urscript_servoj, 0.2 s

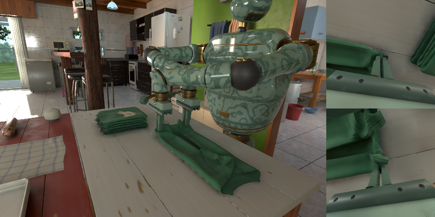R joints 100 17 -106 116 110 -93 132, 374 -38 44, 0 -4 -100, -8 -100 4, 7. L joints 90 2 -92 73 112 -99 -82, 509 -53 44, -1 -5 -100, -7 -100 5, 5. Torso joints 264. Base. Camera 898 533 338, -55 -79 -29, -82 57 2
servoj([1.7397, 0.2991, -1.8557, 2.0184, 1.9234, -1.6276, 2.3076]) # right
rq_move(238) # right
servoj([1.5762, 0.0263, -1.6103, 1.2740, 1.9551, -1.7221, -1.4243]) # left
rq_move(243) # left
set_torso([0.264])
set_base([0.000, 0.000, 0.0000])

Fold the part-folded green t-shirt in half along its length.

servoj([1.7863, 0.2700, -1.8481, 2.0083, 1.9872, -1.6493, 2.3226]) # right
rq_move(241) # right
servoj([1.5963, 0.0606, -1.5872, 1.3096, 1.9877, -1.7319, -1.4247]) # left
rq_move(255) # left
set_base([0.000, 0.000, -0.0005])
